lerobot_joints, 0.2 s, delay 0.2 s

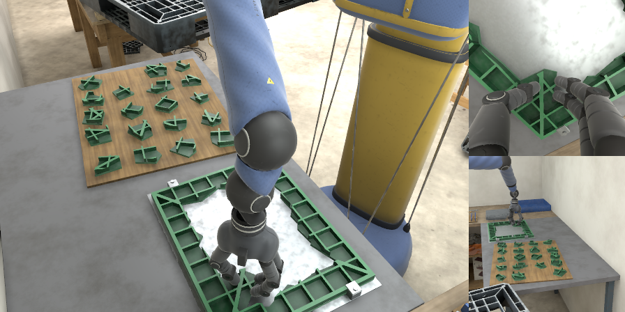R joints 88 -4 -124 61 -60 14 41, 863 133 31, -1 -1 -100, -48 88 -1, 25, tips 0 -24 176, 15 24 178, -15 23 178. Torso joints 874. Base. Camera 1216 430 754, -55 -52 -65, -68 73 0
{"j1.pos": 88.4, "j2.pos": -4.1, "j3.pos": -123.8, "j4.pos": 61.0, "j5.pos": -60.0, "j6.pos": 14.1, "j7.pos": 40.7, "grip.pos": 16, "thumb_x.pos": 0.0, "thumb_y.pos": -24.1, "thumb_z.pos": 176.0, "index_x.pos": 15.2, "index_y.pos": 23.6, "index_z.pos": 178.0, "middle_x.pos": -15.2, "middle_y.pos": 22.9, "middle_z.pos": 177.6, "t1.pos": 874.2, "forward.pos": 0.0, "left.pos": 0.0, "turn_left.pos": 0.0}

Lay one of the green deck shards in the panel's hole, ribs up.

{"j1.pos": 88.3, "j2.pos": -4.1, "j3.pos": -123.8, "j4.pos": 60.8, "j5.pos": -60.0, "j6.pos": 14.1, "j7.pos": 40.6, "grip.pos": 22, "thumb_x.pos": 0.0, "thumb_y.pos": -29.4, "thumb_z.pos": 176.3, "index_x.pos": 15.2, "index_y.pos": 28.2, "index_z.pos": 178.2, "middle_x.pos": -15.2, "middle_y.pos": 27.8, "middle_z.pos": 178.0, "t1.pos": 874.0, "forward.pos": 0.0, "left.pos": 0.0, "turn_left.pos": 0.0}
